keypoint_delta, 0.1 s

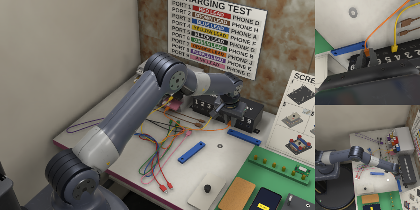R 267 928 1058, 14 96 22, -84 0 54, 15. Base. Camera 980, -1 62 78, 100 2 0

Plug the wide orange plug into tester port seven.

R505511502490500508515500493 B500500500
